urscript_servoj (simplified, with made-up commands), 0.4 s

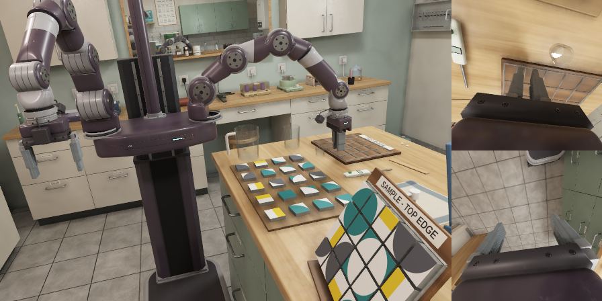R joints 9 13 12 104 0 51 -9, 424 -242 232, 0 0 -100, 0 100 0, 94. L joints 75 52 11 75 -1 39 17, 187 673 53, 0 4 -100, -100 -1 0, 18. Torso joints 774. Base. Camera 1226 29 515, -92 18 -35, 22 97 -9
right: servoj([0.1512, 0.2302, 0.2162, 1.8103, -0.0001, 0.8857, -0.1512])
right: rq_move(0)
left: servoj([1.3074, 0.9061, 0.1943, 1.3107, -0.0250, 0.6877, 0.2913])
left: rq_move(206)
set_torso([0.774])
set_base([0.000, 0.000, 0.0000])

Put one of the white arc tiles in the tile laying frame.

right: servoj([0.1518, 0.2298, 0.2164, 1.8109, 0.0007, 0.8857, -0.1522])
left: servoj([1.0512, 0.7072, 0.3147, 1.5678, -0.0690, 0.5004, 0.5813])
left: rq_move(109)
set_base([0.000, 0.000, 0.0002])
